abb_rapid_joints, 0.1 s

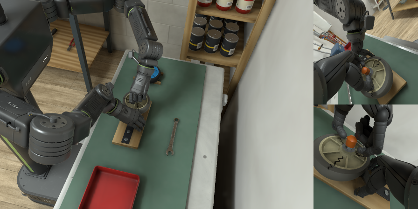R joints 98 22 -123 118 -143 64 -58, 465 -10 42, 2 17 -99, 100 -1 2, 65, tips 13 0 104, 17 78 105, 4 78 104, -11 79 102, -24 80 90. L joints 87 40 -96 99 114 -56 -51, 466 57 103, 0 0 -100, 18 98 0, 18, tips 14 -18 90, 14 -60 91, 5 -37 63, -8 -34 56, -18 -33 50. Torso joints 727. Base. Camera 636 -547 886, -9 60 -79, 98 21 5
T_ROB_R: MoveAbsJ [97.6,22.2,-123.1,118.4,-143.1,64.0,-58.3], vmax, fine, tool0;
T_ROB_R: g_MoveTo 65.4;
T_ROB_R: Set_thumb [13.1,0.3,104.2];
T_ROB_R: Set_index [17.3,78.4,105.3];
T_ROB_R: Set_middle [3.8,78.1,104.1];
T_ROB_R: Set_ring [-10.5,78.7,102.0];
T_ROB_R: Set_little [-23.6,79.7,90.0];
T_ROB_L: MoveAbsJ [87.0,39.8,-96.4,99.2,114.4,-55.7,-50.9], vmax, fine, tool0;
T_ROB_L: g_MoveTo 18.0;
T_ROB_L: Set_thumb [13.9,-18.1,90.4];
T_ROB_L: Set_index [13.9,-60.5,91.5];
T_ROB_L: Set_middle [4.9,-37.0,62.6];
T_ROB_L: Set_ring [-8.4,-33.7,55.8];
T_ROB_L: Set_little [-18.0,-32.6,50.5];
Set_torso [727.0];
Set_base [0.0,0.0,0.0];

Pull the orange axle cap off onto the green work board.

T_ROB_R: MoveAbsJ [96.2,21.9,-123.7,117.7,-144.7,63.7,-57.6], vmax, fine, tool0;
T_ROB_R: g_MoveTo 65.2;
T_ROB_R: Set_thumb [12.7,0.9,105.1];
T_ROB_R: Set_index [17.3,78.6,105.3];
T_ROB_R: Set_middle [3.4,78.9,105.3];
T_ROB_R: Set_ring [-10.6,79.0,102.0];
T_ROB_R: Set_little [-23.6,80.2,89.7];
T_ROB_L: MoveAbsJ [87.1,39.7,-96.3,98.8,114.6,-55.9,-51.1], vmax, fine, tool0;
T_ROB_L: g_MoveTo 10.7;
T_ROB_L: Set_thumb [13.9,-23.1,90.4];
T_ROB_L: Set_index [13.9,-55.5,91.5];
T_ROB_L: Set_middle [4.9,-37.0,62.7];
T_ROB_L: Set_ring [-8.4,-34.4,55.4];
T_ROB_L: Set_little [-18.0,-32.6,50.8];
Set_torso [726.0];
